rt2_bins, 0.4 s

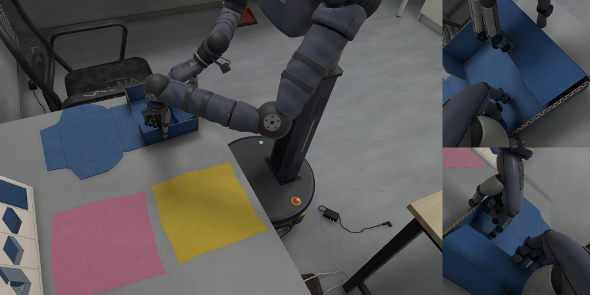R 402 -28 861, 20 2 -98, 98 10 20, 47, tips 15 16 124, 21 77 125, 4 79 125, -12 78 121, -27 80 109. L 487 86 834, -2 33 -94, -6 94 33, 22, tips 10 -37 123, 15 -104 124, 6 -44 74, -10 -40 66, -22 -39 60. Base. Camera 621 798 1633, -27 -58 -77, -93 36 6

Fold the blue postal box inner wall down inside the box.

0 128 128 128 128 128 128 138 128 128 128 128 128 128 128 127 128 128 128 128 128 128 128 125 127 136 101 126 129 201 128 128 128 128 128 128 128 128 128 128 128 128 128 128 128 128 128 128
